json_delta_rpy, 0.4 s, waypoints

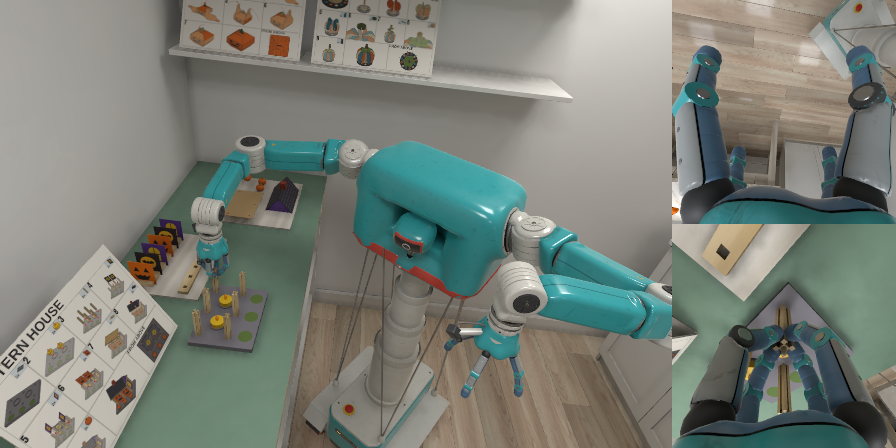R 481 -405 97, -2 -3 -100, -59 81 -1, 7, tips 0 -10 123, 10 0 124, 0 10 123, -11 0 122. L 385 327 265, 0 0 -100, 0 -100 0, 126, tips 0 73 123, 73 0 123, 0 -73 123, -73 0 123. Base. Camera 996 384 934, -66 -48 -58, -64 76 10

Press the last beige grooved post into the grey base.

{"right": {"position": {"x": -0.2, "y": 0.3, "z": -14.9}, "rotation": {"roll": -0.3, "pitch": 0.1, "yaw": 0.0}, "grip": 0.00, "thumb": {"thumb_x": 0.0, "thumb_y": 26.1, "thumb_z": -20.1}, "index": {"index_x": -36.0, "index_y": 0.0, "index_z": -33.1}, "middle": {"middle_x": 0.0, "middle_y": -35.0, "middle_z": -30.0}, "ring": {"ring_x": 32.0, "ring_y": 0.0, "ring_z": -28.1}}, "left": {"position": {"x": -0.3, "y": 0.0, "z": 0.0}}}
